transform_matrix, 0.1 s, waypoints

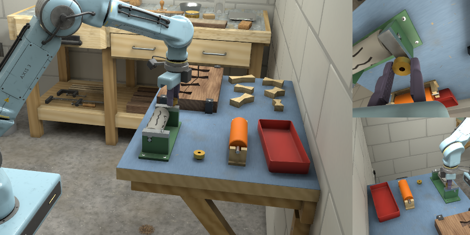R 517 305 92, -1 0 -100, 29 96 0, 27. Camera 683 -867 571, -12 90 -42, 99 15 3
matrix: -0.958 0.287 -0.014 0.517 0.287 0.958 0.001 0.305 0.014 -0.003 -1.000 0.092; gripper: 0.027

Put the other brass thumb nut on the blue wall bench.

matrix: -0.921 -0.389 -0.009 0.508 -0.389 0.921 0.011 0.302 0.004 0.014 -1.000 0.094; gripper: 0.000
